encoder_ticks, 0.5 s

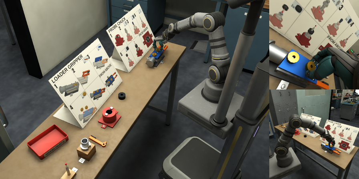R joints 22 23 9 105 20 18 -33, 552 -80 72, 0 0 -100, 100 3 0, 26, tips 13 18 104, 18 58 106, 3 56 106. Torso joints 523. Base. Camera -369 1093 1048, 52 -53 -67, -72 -70 1
2294,2307,2150,3243,2277,2249,1667,26,13,18,104,18,58,106,3,56,106,523,0,0,2048

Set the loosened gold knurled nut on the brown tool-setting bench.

2462,2354,2307,3190,2336,2346,1399,8,14,32,101,18,48,103,3,51,104,523,0,0,2048
